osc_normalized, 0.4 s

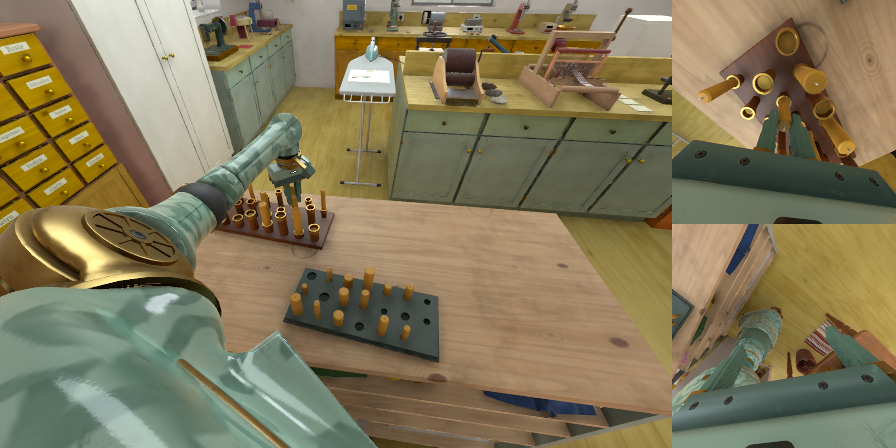R 329 -336 368, 0 1 -100, 0 -100 -1, 110. L 440 588 115, -1 0 -100, -97 23 1, 17. Base. Camera 95 58 613, 50 51 -70, 71 -70 0

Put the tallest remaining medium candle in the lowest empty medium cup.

[0.000, 0.000, 0.000, 0.000, 0.000, 0.000, -1.00, -0.002, 0.004, 0.000, 0.000, 0.000, 0.000, 0.23, 0.000, 0.000, 0.000]
